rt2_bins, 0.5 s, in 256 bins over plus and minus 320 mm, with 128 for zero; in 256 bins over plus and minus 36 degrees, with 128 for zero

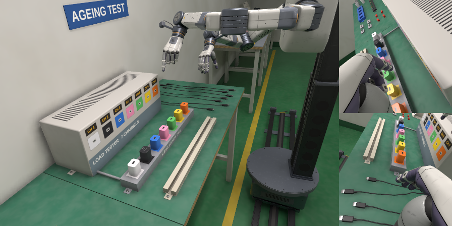R 482 83 171, -27 21 -94, 35 93 10, 96, tips 15 -12 123, 21 106 124, 4 106 125, -13 107 122, -28 104 102. L 653 330 264, 12 -1 -99, -11 -99 0, 72, tips 15 12 123, 15 -106 124, 6 -44 75, -10 -40 66, -22 -39 59. Base. Camera 273 1365 608, 31 -82 -49, -94 -32 -7

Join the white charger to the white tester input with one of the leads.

0 119 148 123 104 104 167 0 128 128 128 128 128 128 128 128 128 128 128 128 128 128 128 128 128 128 128 128 128 64 128 128 128 128 128 128 128 128 128 128 128 128 128 128 128 128 128 128
